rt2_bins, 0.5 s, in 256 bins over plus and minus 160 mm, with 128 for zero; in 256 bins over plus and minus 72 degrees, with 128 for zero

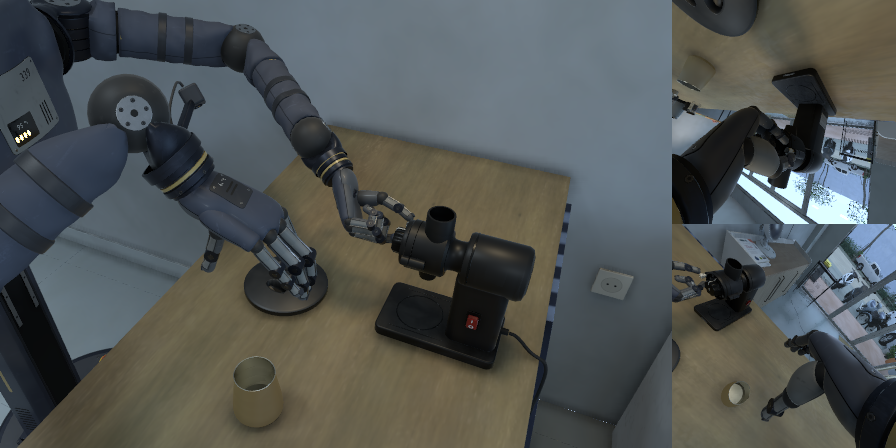R 569 -252 287, 0 0 -100, 100 0 0, 96, tips 15 -12 123, 21 106 124, 4 106 125, -13 107 122, -28 104 102. L 731 19 165, 97 -24 0, 16 65 74, 7, tips 15 -31 124, 15 -63 126, 7 -44 74, -9 -40 66, -21 -39 60. Base. Camera 730 -697 717, -12 78 -61, 99 16 1

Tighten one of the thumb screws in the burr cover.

0 128 128 128 128 128 128 0 128 128 128 128 128 128 128 128 128 128 128 128 128 128 128 128 127 128 154 122 127 248 128 128 128 129 133 127 128 128 128 128 128 128 128 128 128 128 128 128
